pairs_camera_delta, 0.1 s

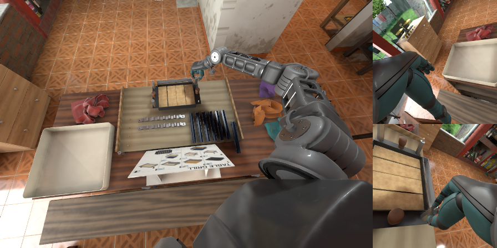R 65 -296 867, 1 39 92, -91 -38 17, 9, tips 15 30 124, 16 64 125, 6 45 63, -10 44 56. L -507 361 216, 0 37 93, 77 60 -24, 96, tips 15 12 123, 21 -106 124, 4 -106 125, -13 -107 122. Base. Head -50 68. Camera 1658, 0 -37 -93

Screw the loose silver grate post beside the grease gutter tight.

R: position x=+1 y=-3 z=+1 rotation rx=+0.2 ry=-4.5 rz=-9.8 grip=+2 thumb thumb_x=+0 thumb_y=-2 thumb_z=+0 index index_x=+0 index_y=+1 index_z=+0 middle middle_x=+0 middle_y=-1 middle_z=+7 ring ring_x=+0 ring_y=-1 ring_z=+5 | L: position x=+0 y=+0 z=+0
